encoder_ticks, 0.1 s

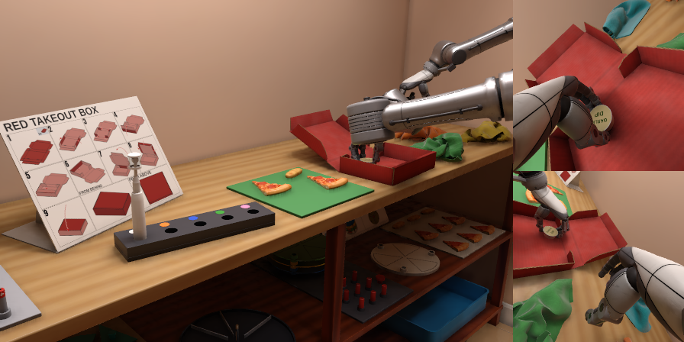R joints 109 96 -122 120 95 -29 8, 584 -406 1033, 0 0 -100, 84 54 0, 46, tips 12 8 133, 16 94 135, 7 47 80, -11 43 71. L joints 72 22 -81 101 36 -71 77, 621 -127 906, 1 -1 -100, -91 42 -1, 43, tips 13 -20 134, 25 -79 136, 6 -79 135, -11 -74 132. Torso joints 725. Base. Camera 23 1378 1360, 54 -79 -30, -82 -57 0
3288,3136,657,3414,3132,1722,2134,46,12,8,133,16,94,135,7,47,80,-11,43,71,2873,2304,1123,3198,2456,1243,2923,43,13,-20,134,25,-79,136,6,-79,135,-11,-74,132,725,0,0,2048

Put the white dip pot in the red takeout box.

3288,3137,657,3415,3132,1722,2133,46,12,9,133,16,94,135,7,47,80,-11,43,71,2869,2303,1121,3196,2450,1245,2925,44,13,-20,133,25,-80,136,6,-80,135,-11,-74,132,725,0,0,2048
